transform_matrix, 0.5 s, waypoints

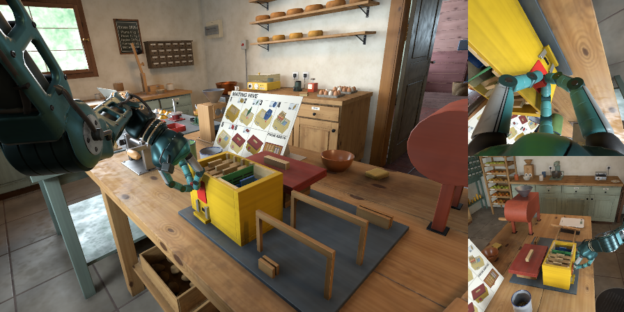R 274 413 125, 31 13 -94, -78 60 -18, 7, tips 0 -15 152, 5 3 151, -13 7 152. Base. Camera 247 -202 429, 22 91 -36, 97 -25 -6
matrix: -0.545 -0.777 0.314 0.274 -0.786 0.604 0.132 0.413 -0.292 -0.175 -0.940 0.125; gripper: 0.007; thumb: 0.000 -0.015 0.152; index: 0.005 0.003 0.151; middle: -0.013 0.007 0.152
base: 0.000 0.000 0.000

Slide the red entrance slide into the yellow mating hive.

matrix: -0.547 -0.775 0.317 0.274 -0.785 0.606 0.126 0.414 -0.289 -0.180 -0.940 0.112; gripper: 0.000; thumb: 0.000 -0.007 0.148; index: -0.002 -0.001 0.147; middle: -0.002 0.002 0.146
